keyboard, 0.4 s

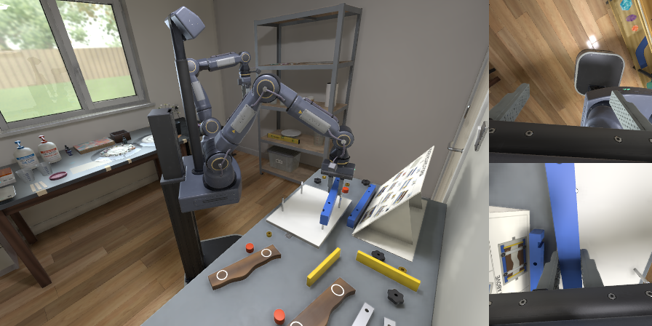R 324 502 725, 0 100 0, -86 0 51, 25. L -4 239 1403, 0 100 0, 21 0 -98, 110. Base. Camera 653, -3 44 90, 100 6 0

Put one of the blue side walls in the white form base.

R> d14 f22 w15 e9 x25
